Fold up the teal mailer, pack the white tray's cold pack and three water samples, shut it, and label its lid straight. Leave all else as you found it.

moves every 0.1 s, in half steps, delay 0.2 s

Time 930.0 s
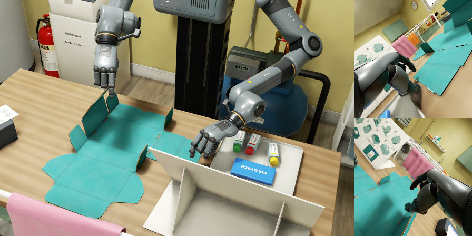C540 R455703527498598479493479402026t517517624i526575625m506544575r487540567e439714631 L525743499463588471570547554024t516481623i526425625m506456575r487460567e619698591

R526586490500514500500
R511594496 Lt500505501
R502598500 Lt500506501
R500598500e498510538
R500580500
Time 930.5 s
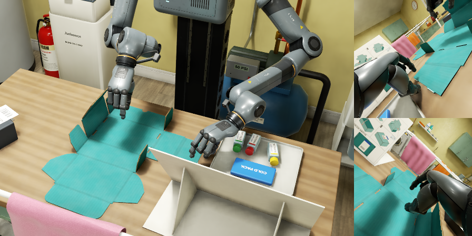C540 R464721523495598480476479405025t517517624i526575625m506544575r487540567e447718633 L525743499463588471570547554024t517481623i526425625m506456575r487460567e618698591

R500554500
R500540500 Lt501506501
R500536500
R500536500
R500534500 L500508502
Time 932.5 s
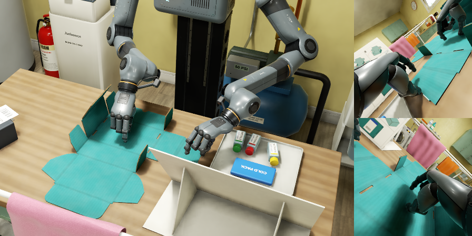C540 R464744523495598480477480405024t516519623i526575625m506544575r487540567e448720640 L521742501463588471570547554031t515487624i526425625m506456575r487460567e616701592

Rt504496501 L494490499t504495500
L490484500t504494500
L486476502t504493499
L482472501t505492499
L479472503
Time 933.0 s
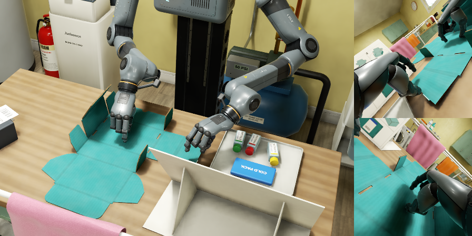C540 R464744523495598480477479405025t516518623i526575625m506544575r487540567e448720640 L521738502463588471570547554030t515487624i526425625m506456575r487460567e616701592

R498530500t505496502 L473476506t507491499
L469480505t507490499
L467482507t508489499
Rt505495501 L471486505t509488499
L497500493t509488499
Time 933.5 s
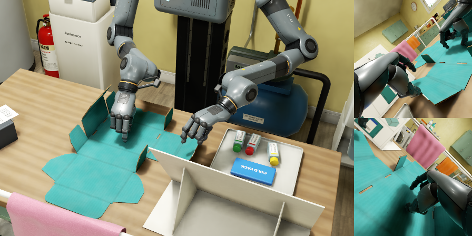C540 R464744523495598480477479405024t516519624i526575625m506544575r487540567e448720640 L518730503464589471570546554030t514487623i526425625m506456575r487460567e615702592

R496530497 L527518480t509489500
Rt505494501 L540538476
R500530498 L540546478t498503501
L525532486t494507501
Rt503494500 L507514493
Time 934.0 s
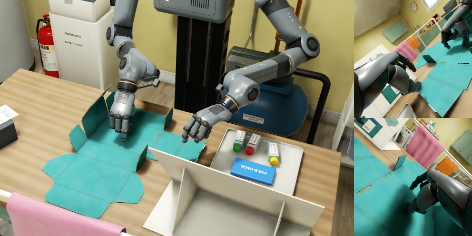C540 R463744523495598480476479405025t518518624i526575625m506544575r487540567e448720641 L520731502463588471570547554018t523475623i526425625m506456575r487460567e617699591

Rt503494500 Lt497504500
R500530498 L501504496
Rt502494501
Rt502494501 L499502496
L497506495
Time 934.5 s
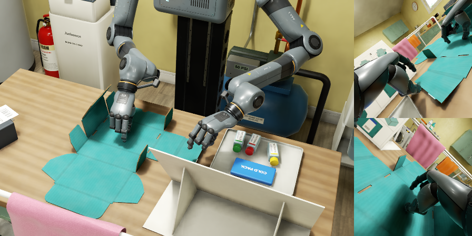C540 R463744523495598480476479405025t518518623i526575625m506544575r487540567e448720641 L524735500463588471570547554025t517482624i526425625m506456575r487460567e619698591

L499524496
L501540496
L496538497
L490526498
L484514501
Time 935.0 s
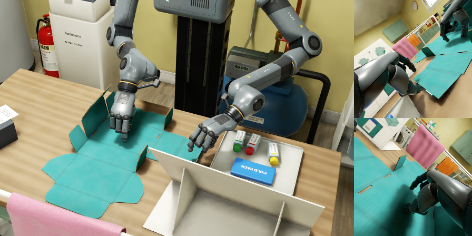C540 R464744523495598480477479405025t517518623i526575625m506544575r487540567e448720640 L524739501463588471570547554025t517482624i526425625m506456575r487460567e618699592

L479506503
Rt503494502 L483496503
L488488502
R498530500t504494502 L484484501
L479482503
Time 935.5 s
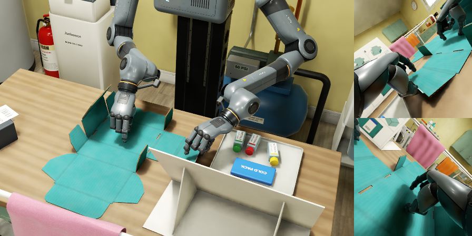C540 R464744523495598480477479405025t516518623i526575625m506544575r487540567e448720640 L521741502463588471570547554027t515484623i526425625m506456575r487460567e615702593

L475476506t504498501
L468472507502500500500
L464468508502500498500t506497501
Rt505493500 L460466508505500497500t507496500
L458466510505500495500
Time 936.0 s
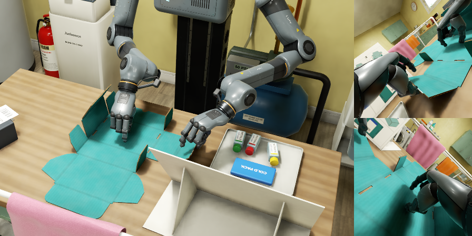C540 R464744523495598480477479405025t516518624i526575625m506544575r487540567e448720640 L517734503463589471570547554028t513485624i526425625m506456575r487460567e614703592

L458466510507498493500
L460468510507498491500
L456472509508500489500
L452478511510500489500
L449484512510500487500t501499500
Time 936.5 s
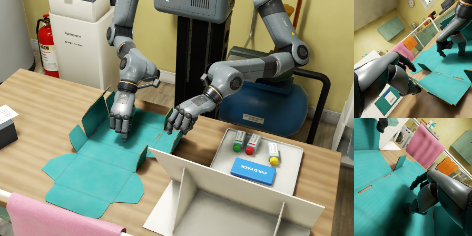C540 R464744523495598480476479405025t517518623i526575625m506544575r487540567e448720641 L507725507469592476573540556025t519482624i526425625m506456575r487460567e607705587

L447488514510500485500t500499500
L449492512510500485500
L467498505507500491500t500500499
Rt503493501
hold
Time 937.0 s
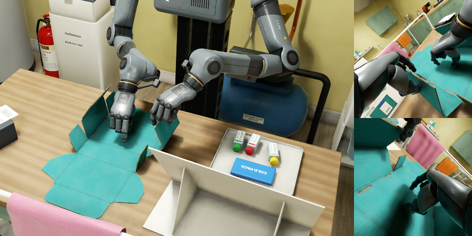C540 R464744523495598480476479405025t517518623i526575625m506544575r487540567e448720641 L494720512480597484577526559024t518481624i526425625m506456575r487460567e596705577

Lt500501500
hold
hold
L501476494
L506448491t501500501
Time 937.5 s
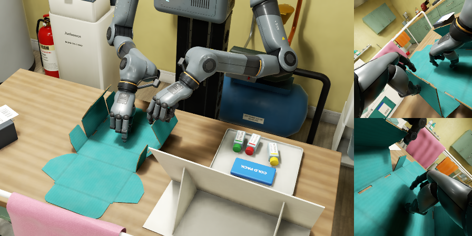C540 R464744523495598480477479405025t517518623i526575625m506544575r487540567e448720641 L493719512481597485577524559025t517482623i526425625m506456575r487460567e595705576

Rt503494502 L507434491t501500501
R500526500 L501440494
R500514500500500500500 L466472509502502500500
R500498498500496500500 L434514522502504498500
R498482500498494500500 L434550522503506496500
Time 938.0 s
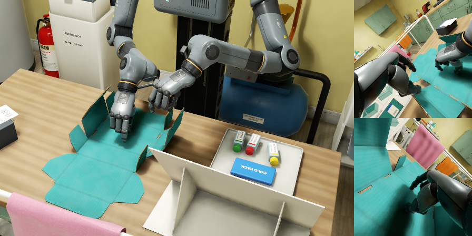C540 R464744523495598480476479405025t517518624i526575625m506544575r487540567e448720641 L494706512481597485577524559026t517483624i526425625m506456575r487460567e595701572

R493468503t501495500 L452572519500506498500
R489462506498496502500t498503499 L473586514500506500500t499500500
R487464506498494502500t497505499 L488594510500506498500
R483468505500494500500e473492502 L491594505500506498500
R479470507500494500500t499503499 L491588503
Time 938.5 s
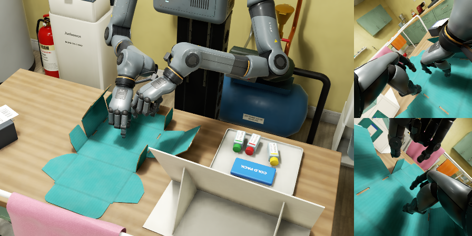C540 R462738523496598479480479404030t519513625i526575625m506544575r487540567e446719641 L481720517482598488580522556026t517483624i526425625m506456575r487460567e587705572

R478470509500494500500 L493568503500502500500
R482472509500494500500 L497552506
R491482507 L500542502
R493494503 L500540500
R476504508 L500526500
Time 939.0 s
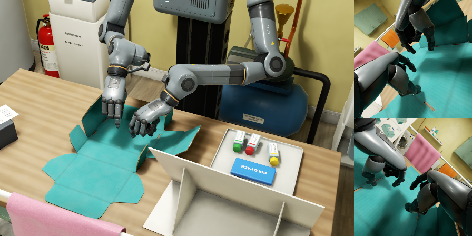C540 R457730525497598479486478403025t517518624i526575625m506544575r487540567e440717641 L479740518483598489582520553026t516483624i526425625m506456575r487460567e586709577

R457508515
R444510519 L500518500t501500500
R442510519 Lt501501500
R444510519
R444508519 L498518500
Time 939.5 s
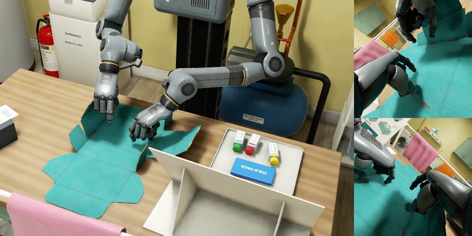C540 R450730529497598479486478403025t517518624i526575625m506544575r487540567e437717646 L479744518483598488582521553025t516482623i526425625m506456575r487460567e585710578

R444510519 L500516498t502501501
R444514519
R449524518
R453534517 L500518500
R461542514
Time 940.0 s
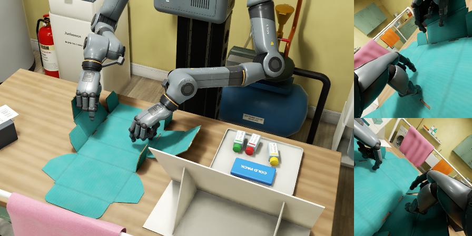C540 R435732535497598479486478403025t517518624i526575625m506544575r487540567e431715655 L479744518483598488582520553025t516482623i526425625m506456575r487460567e585710578

R468546509
R481530503t499499500 Lt502502501
R496510497
R529478486
R559454475500498500500 Lt503502500
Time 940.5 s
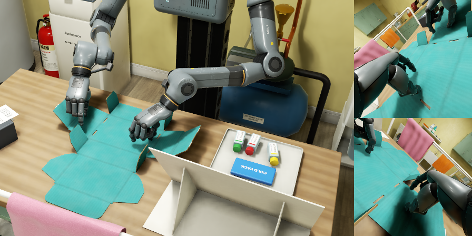C540 R426741539497598479486478403025t517518623i526575625m506544575r487540567e429714661 L479744518483598488582520553025t516482624i526425625m506456575r487460567e585710578

R574450467500496500500
R579458464
R583468463502496500500
R581478464
R550488476
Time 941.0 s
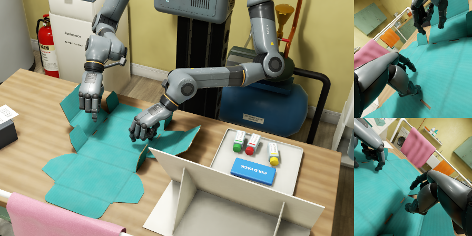C540 R440731533497598478488478403025t517517623i526575625m506544575r487540567e433716652 L479744518483598488582520553026t517482623i526425625m506456575r487460567e585710578

hold
hold
hold
hold
hold
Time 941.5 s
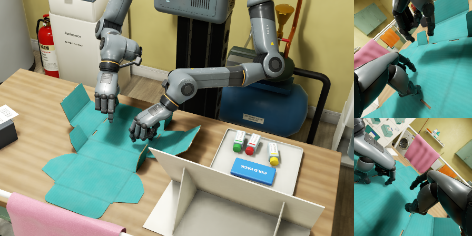C540 R452728528497598479489479403025t517517623i526575625m506544575r487540567e437717644 L479744518483598488582520553026t517482623i526425625m506456575r487460567e585710578

R498502500
Lt502502501
hold
hold
L502490500
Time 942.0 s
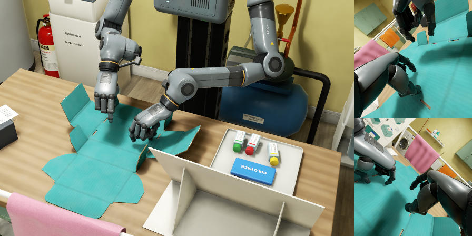C540 R452728528497598479489479403025t517517623i526575625m506544575r487540567e437717644 L479744518483598488582520553026t517483623i526425625m506456575r487460567e585710578

L502464500
L504440501t500501501
R502494498498496500500t500503500i500497500 L511434510t499499500
R511476482496484499500t501506500i500494499r500500499 L512434514
R518458462494472501500t500502500i500497500r500500499 L512438516t499499499
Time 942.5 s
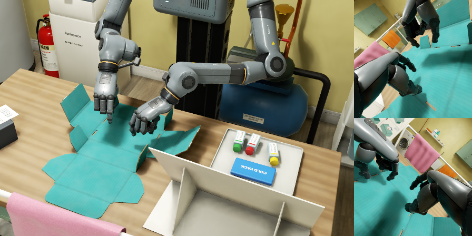C540 R451728528497598479490479403025t517518623i526575625m506544575r487540567e437717644 L479735518483598489582520553027t518484624i526425625m506456575r487460567e586709577

R521452455493466503500t500502500i500497500 L514442514
R522454453493464503500t501511498i499489498m500500498r500500498 L516446517500502500500t499497500i500502500
R526460453493464503500t500501500i500498500m500501500r500500501 L527470533496514497500t500494499i500506499m500500499r500500499
R528470452492464501500t500503500i500497500m500500501r500500501 L539498547493528493500t500498500i500503500m500500499r500499500
R534490451492464501500t500501500i500499500m500500501 L544512554493534491500t500498500i500503500r500499500
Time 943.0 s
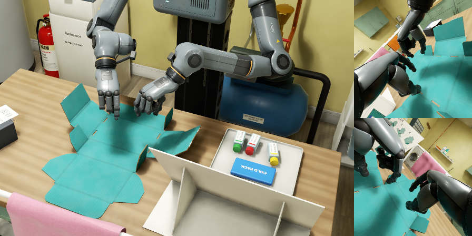C540 R457717517502597474517474405012t517526623i525565624m506544574r487540565e431711635 L484719523483598488583521551024t517482624i526426625m506456575r487460567e590706575

R538508449492466501500t501514497i499486496m500500498r500500498 L546514554493534493500t500489498i499511498m500500498r500500499
R541520448494466501500t500502500i500500501m500500499r500500501 L544514552491534493500t500499500i500502500m500500501r500501500
R541524446493464503500t500508498i499493498m500500499r500500499 L544516552491534493500t500497500i500503500m500500501
R543524446491464503500t499494502i501507502m500500502r500500501 L542522551493534493500r500500501
R543524448492464501500 L539532547493530493500t501487497i499513496m500500498r500499498
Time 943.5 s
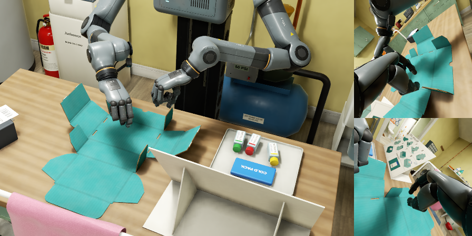C540 R467717503509595470548469418003t517532622i525560624m506544574r487540566e429703622 L496722537486598484596518522013t517474623i525434624m506456574r487460566e606700579

R540532452492466501500m500500501 L526542530495520495500t500498500i500501500m500500501r500499500
R535540457494472501500 L510550514t500491498i499508498m500500499r500500499
R523550471496482501500 L501554504500502498500t499505501i500494502m500500501r500501501
R510554487498492500500 L500550502t499504501
R502554498 L500530500r500500501
